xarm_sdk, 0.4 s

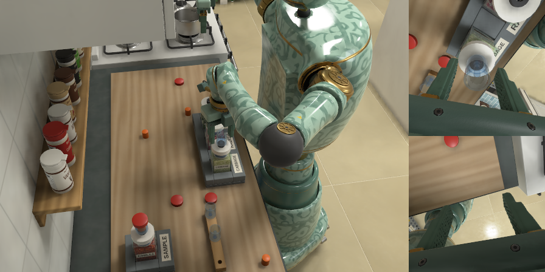R 301 -339 243, 1 0 -100, -8 -100 0, 70. L 331 188 181, -1 1 -100, -96 -28 0, 52. Base. Camera 517 1011 1037, -11 -69 -71, -99 16 0
right.set_servo_cartesian([300.9, -339.0, 242.6, 179.9, -0.4, -4.7])
right.set_gripper_position(541)
left.set_servo_cartesian([331.1, 187.8, 180.7, 179.9, 0.6, -73.6])
left.set_gripper_position(403)
base.move(0.0, 0.0, 0.0)

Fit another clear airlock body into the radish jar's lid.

right.set_servo_cartesian([300.9, -339.1, 242.6, 180.0, -0.4, -4.8])
left.set_servo_cartesian([339.0, 208.5, 221.9, 179.9, 0.6, -73.6])
base.move(0.1, 0.1, 0.0)
